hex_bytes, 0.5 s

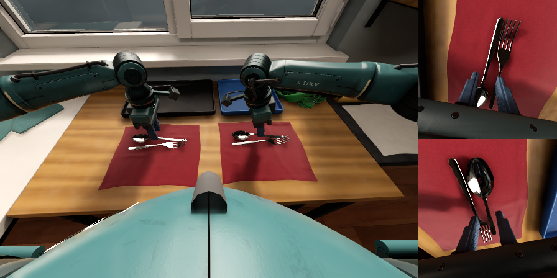R 168 385 349, 29 96 1, -3 0 100, 30. L -175 383 333, 0 100 -1, 3 -1 -100, 30. Base. Head 0 52. Camera 432, 0 78 62, 100 0 0

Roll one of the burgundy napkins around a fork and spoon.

95C8956F9801A6F7FEBAE6E674D7E3800800800BAA800800800800800
